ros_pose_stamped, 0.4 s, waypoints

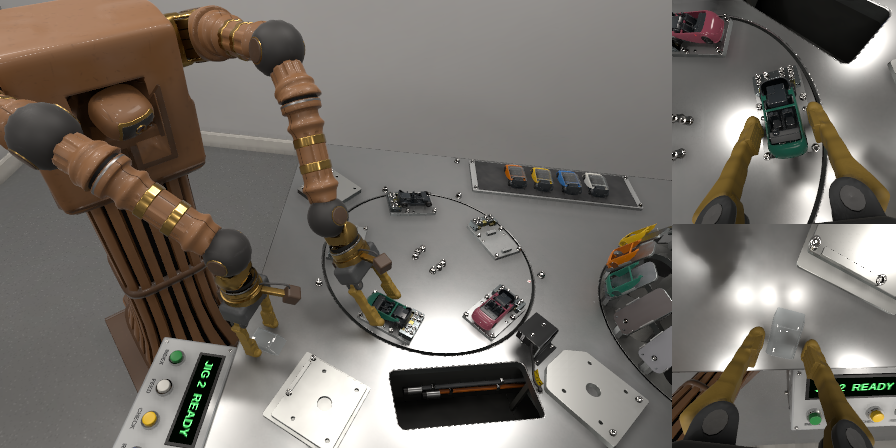R 596 36 21, 15 9 -98, 51 -86 0, 48. L 683 253 31, 57 23 -79, 37 -93 0, 56. Camera 1003 -131 726, -55 45 -70, 60 80 3
right_pose: {position: {x: 0.5957, y: 0.0364, z: 0.0209}, orientation: {x: -0.962, y: -0.261, z: -0.084, w: 0.025}}
right_gripper: {position: 0.0476}
left_pose: {position: {x: 0.6834, y: 0.2532, z: 0.0308}, orientation: {x: -0.929, y: -0.176, z: -0.319, w: 0.061}}
left_gripper: {position: 0.0561}

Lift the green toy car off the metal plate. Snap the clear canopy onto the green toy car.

right_pose: {position: {x: 0.5955, y: 0.0367, z: 0.0168}, orientation: {x: -0.961, y: -0.261, z: -0.084, w: 0.024}}
left_pose: {position: {x: 0.6832, y: 0.2532, z: 0.0280}, orientation: {x: -0.929, y: -0.175, z: -0.319, w: 0.060}}
